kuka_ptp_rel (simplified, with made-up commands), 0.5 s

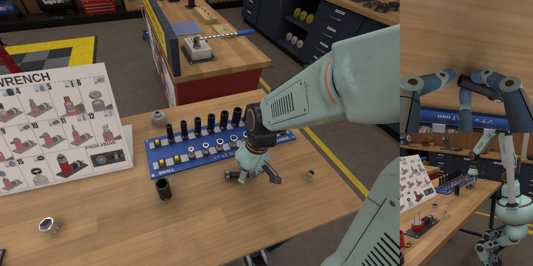R joints 9 -1 135 3 35 -80, 293 -50 17, 1 0 -100, 36 93 0, 22, tips 0 -26 147, 16 6 146, -13 6 145. Torso joints 179. Base. Camera 52 185 565, 62 -21 -75, -32 -95 0

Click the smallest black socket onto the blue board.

PTP_REL {A1 -1.17, A2 -1.20, A3 -1.04, A4 -0.52, A5 2.20, A6 1.63}
GRIP(7.3)
